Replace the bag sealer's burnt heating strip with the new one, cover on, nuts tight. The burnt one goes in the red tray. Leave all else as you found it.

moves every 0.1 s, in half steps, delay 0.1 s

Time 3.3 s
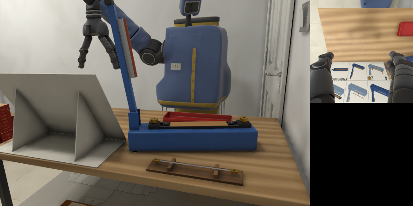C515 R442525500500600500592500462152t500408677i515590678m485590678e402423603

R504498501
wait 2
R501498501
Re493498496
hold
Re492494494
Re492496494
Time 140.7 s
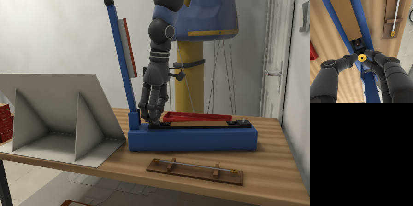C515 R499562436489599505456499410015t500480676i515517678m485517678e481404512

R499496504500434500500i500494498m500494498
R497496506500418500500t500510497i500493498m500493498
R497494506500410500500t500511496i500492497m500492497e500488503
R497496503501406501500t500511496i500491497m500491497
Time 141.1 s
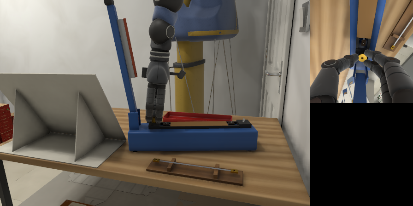C515 R498562436488599499506500400013t500481676i515517678m485516678e481400513

R497496503500408500500
R497496503500416500500
R497496503500430500500t500508497i500493498m500494498
R499496504500454500500t500503499i500498499m500498499
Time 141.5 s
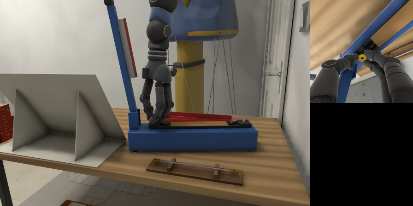C515 R498562436490599492566500425012t500482676i515517678m485516678e481395515

R499496504500476500500t500499500i500501500m500501500
R500496503500490500500t500498500i500502500m500502500
Rt500497500i500503500m500503500
Rt500496500i500504500m500504500
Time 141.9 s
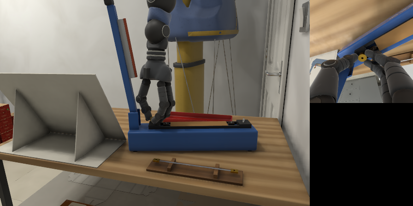C515 R498562436492599491578500437017t500479676i515519678m485518678e482393515

hold
Rm500503500
Rm500502500
Ri500501500
Rt500499500
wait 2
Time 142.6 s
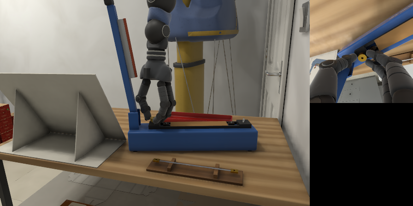C515 R498562436492599491578500437025t500475676i515523678m485523678e482393515

R500496503499530499500
R501496504499562499500
R503498503500576500500
R501498501500578500500t500504500i500496500m500495500
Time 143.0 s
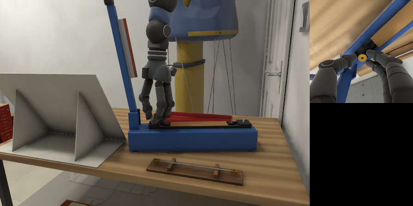C515 R498562436490599493556500417025t500475676i515523678m485523678e481394515

R501496501499572501500t500505500i500495500
R503496503499560501500i500495500m500494500
R503496503500540500500t500505500i500495500m500494500
R500496503500520500500t500505500i500499500m500494500
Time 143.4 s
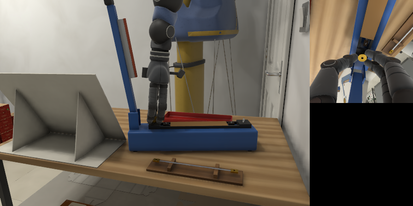C515 R498562436487599498509499400017t500479677i515519678m485518679e481399514

R500496503500504500500t500503499i500498499m500498499
R500498503500488500500t500507496i500494497m500495497
R499498504500466500500t500511495i500490496m500491496
R499496504500446500500t500512495m500491496
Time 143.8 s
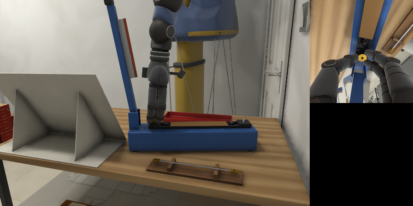C515 R498562436488599498511500401014t500481676i515518678m485517678e481400513

R497494503500432500500e499494501
R497496503500424500500i500491497m500491497
R497496503500428500500
R499498504500440500500t500508497i500493498m500494498
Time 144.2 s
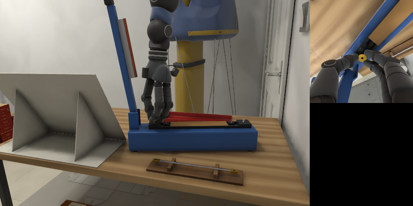C515 R498562436490599493559500419012t500481676i515517678m485516678e481396515

R499496504500462500500t500503499i500498499m500498499
R499496504500480500500t500499500i500501500m500501500
Rt500498500i500502500m500502500
Rt500497500i500503500m500503500
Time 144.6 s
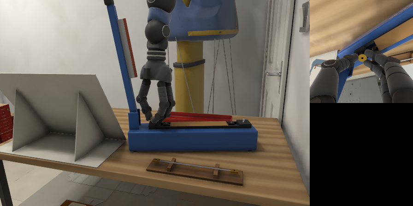C515 R498562436492599490578500437015t500480676i515518678m485517678e481393515

Rt500497500i500504500m500503500
Rt500497500m500503500
Rt500499500m500504500
R500496503500504500500t500499500
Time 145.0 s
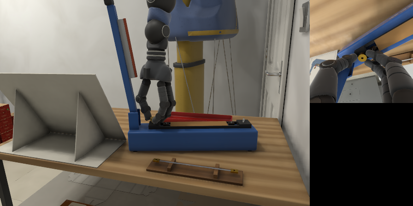C515 R498562436492599490577500437022t500477676i515522678m485520678e481393515

R500496503500530500500t500499500i500501500
R501496501499558499500
R504496501499574499500
R503498503500578500500t500503500i500496500m500496500
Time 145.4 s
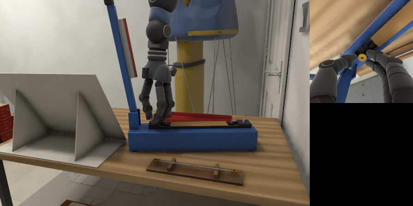C515 R498562436490599493556499417025t500476676i515523678m485523678e481395515

R501498501500572500500t500504500i500495500m500495500
R501496501499560501500m500495500
R500496503499540501500t500504500i500495500m500495500
R500496503500520500500t500504500i500495500m500495500
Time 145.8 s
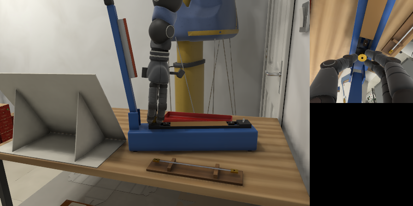C515 R498562436488599498509499400017t500479676i515519678m485519678e481399514

R500496503500504500500t500499500i500499500m500495500
R500498503500488500500t500502499i500498499m500498499
R500498506500466500500t500508497i500494498m500496498
R499496504500446500500t500510496i500493497m500495497
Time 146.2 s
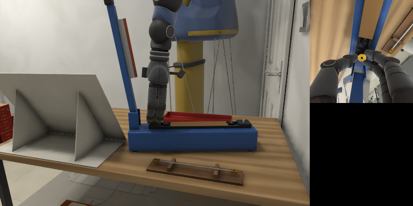C515 R498562436488599498511499401015t500479676i515517678m485516678e481400513

R497496503500432500500m500494497
R497496503500424500500t500509496i500492497m500493497
R497496506500428500500t500510496i500491497m500492497
R499496504500440500500t500511496
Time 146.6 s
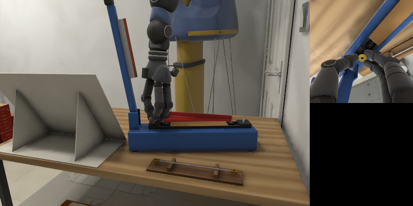C515 R498562436490599493559500419013t500481676i515517678m485516678e481395514

R499496501500462500500
R499496501500480500500e499512499
R499494504t500509497i500492497m500493498
R499492504t500507498i500493498m500494498
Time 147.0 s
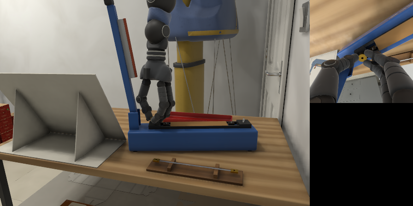C515 R498562436492599490578500437012t500482676i515517678m485516678e481393515

R500490503
R500490503
R500492503
hold
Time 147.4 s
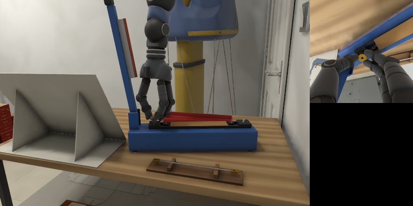C515 R498561436492599490577500437013t500481676i515517678m485516678e481392516

R500496503
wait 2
R500484503
R501474507500498500500
R511476523500496500500
